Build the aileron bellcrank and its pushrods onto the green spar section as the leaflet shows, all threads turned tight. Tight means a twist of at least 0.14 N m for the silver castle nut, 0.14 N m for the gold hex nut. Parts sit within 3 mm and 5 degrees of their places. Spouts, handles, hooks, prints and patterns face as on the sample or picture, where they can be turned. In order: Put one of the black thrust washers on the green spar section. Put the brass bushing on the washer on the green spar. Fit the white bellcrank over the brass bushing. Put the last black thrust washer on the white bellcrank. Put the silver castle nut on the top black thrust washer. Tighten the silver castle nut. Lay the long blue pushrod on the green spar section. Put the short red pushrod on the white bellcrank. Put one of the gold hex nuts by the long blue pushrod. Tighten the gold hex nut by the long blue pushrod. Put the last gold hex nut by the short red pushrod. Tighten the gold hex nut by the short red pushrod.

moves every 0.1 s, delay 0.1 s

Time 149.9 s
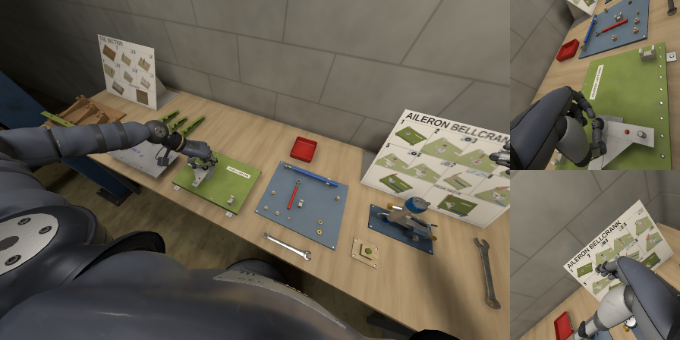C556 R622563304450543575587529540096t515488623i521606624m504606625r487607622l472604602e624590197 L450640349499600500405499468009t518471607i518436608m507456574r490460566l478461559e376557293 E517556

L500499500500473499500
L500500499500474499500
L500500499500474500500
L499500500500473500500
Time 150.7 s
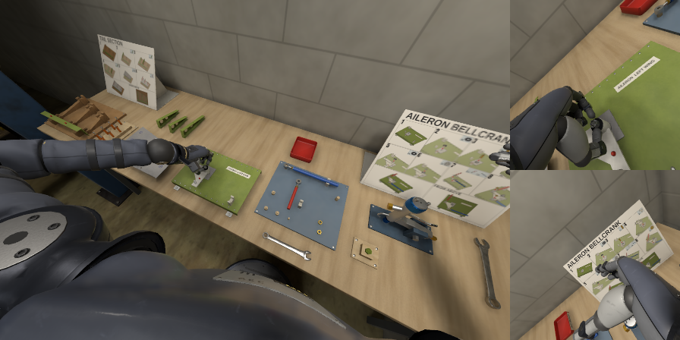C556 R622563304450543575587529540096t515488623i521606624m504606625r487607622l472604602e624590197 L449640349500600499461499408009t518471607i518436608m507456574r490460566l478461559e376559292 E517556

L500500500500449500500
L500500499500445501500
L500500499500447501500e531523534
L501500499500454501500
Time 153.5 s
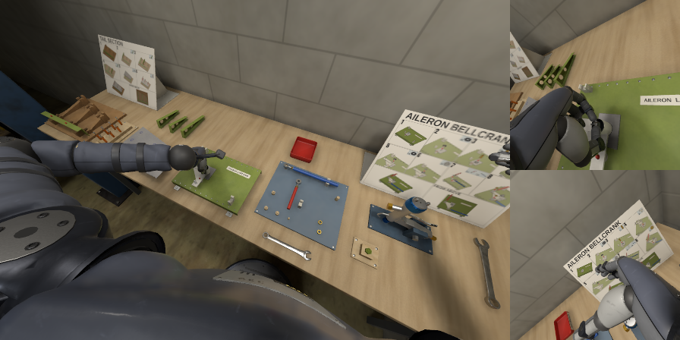C556 R622563304450543575587529540096t515488623i521606624m504606625r487607622l472604602e624590198 L449640349499600500496500400002t518466606i519442608m507456563r490459557l478459552e379563296 E517556

L501501500500545499500e487480483
L500501500500536499500r500498499
L500501500499531500500
L501500500500530500500
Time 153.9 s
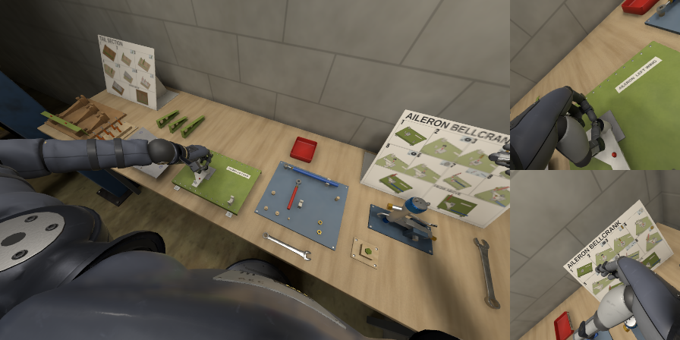C556 R622563304450543575587529540096t515488623i521606624m504606625r487607622l472604602e624590197 L450640349500600499442499419002t518466606i519443608m507455563r490457556l478458551e375557290 E517556

L500500500500528500500
L500500500500526500500
L500501500500526500500
L500501500500528500500
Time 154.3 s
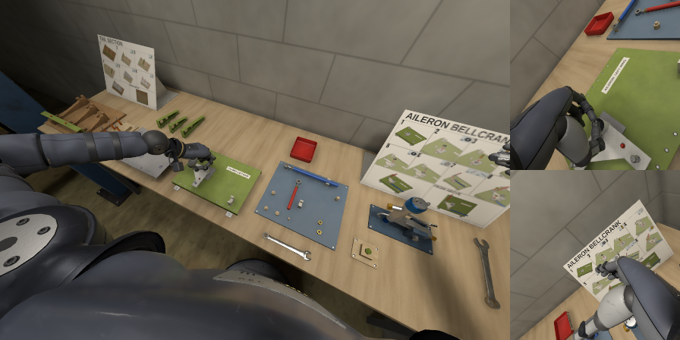C556 R622563304450543575587529540096t515488623i521606624m504606625r487607622l472604602e624590197 L450640349500600499415499448002t518466606i519443608m507455563r490457556l478458551e375556292 E517556

L500501500500530500500
L500501500500532500500
L501500500500534500500e511505517
L501500500500542500500
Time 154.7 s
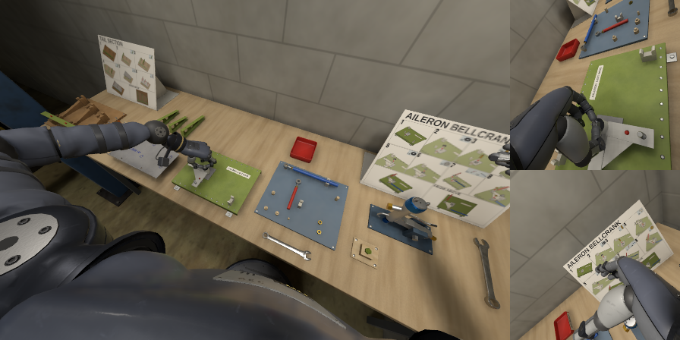C556 R622563304450543575587529540096t515488623i521606624m504606625r487607622l472604602e624590197 L450640349500600500400500491002t518466606i519443608m507455563r490457556l478458551e379558297 E517556

L501500500500551500500e523507530
L501500499500555500500
L501500499500556500500
L500500499500556500500e535506533
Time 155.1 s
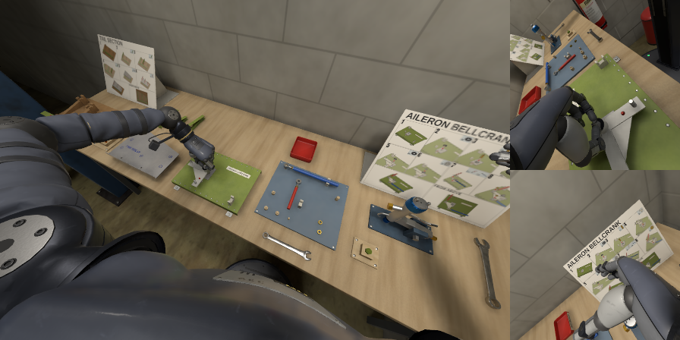C556 R622563304450543575587529540096t515488623i521606624m504606625r487607622l472604602e624590197 L450640349500600500423500564002t518466606i519443608m507455563r490457556l478458551e390561310 E517556

L500500499500556501500
L500500499500556501500
L500500499500554501500e531499522
L500500499500547501500
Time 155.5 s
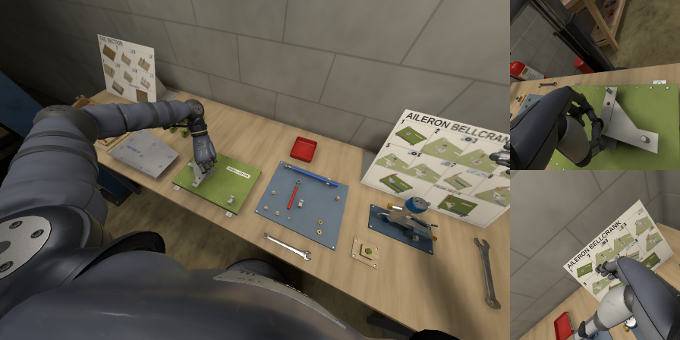C556 R622563304450543575587529540096t515488623i521606624m504606625r487607622l472604602e624590197 L450640348501600500493500600002t518466606i519443608m507455563r490457556l478458551e403562321 E517556

L500500500500537501500t500493497i501507496
L500500500500521501500t500498499i500503499
L500500500501508501500t500501500i500499500
Lt500503500i500498500
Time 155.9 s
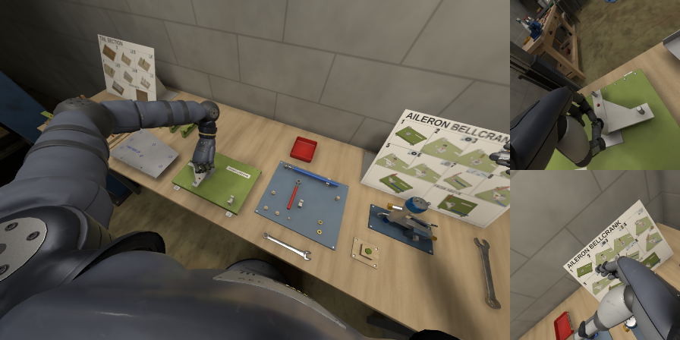C556 R622563304450543575587529540096t515488623i521606624m504606625r487607622l472604602e624590197 L450640348501600500528500596003t519467607i518442608m507455563r490457556l478458551e408562324 E517556

Lt500504501i500496500
Lt500505500i500496500
Lt500502500i500496500m500500501
Lt499500499m500501505r500501502l500500503
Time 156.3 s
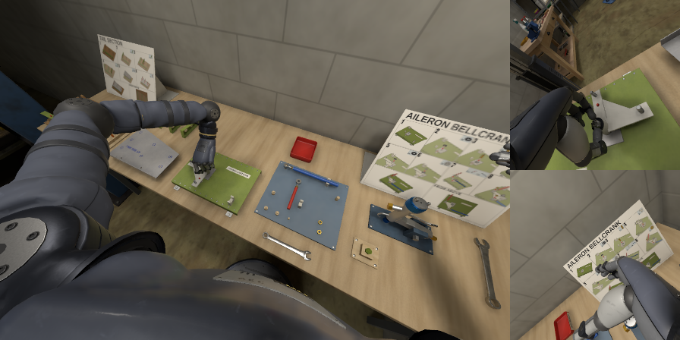C556 R622563304450543575587529540096t515488623i521606624m504606625r487607622l472604602e624590197 L450640348500600500528500596010t518472607i518438608m507455563r490457556l478458551e408562324 E517556

L500500500500497500500i499498500m500502507r500502506l501502505
L500500500500486500500m500502508r500502505l501503504
L500500501500472500500m499500506r500503504l501502504e490500494
L499500501500459500500m499499504r500502504l500500502
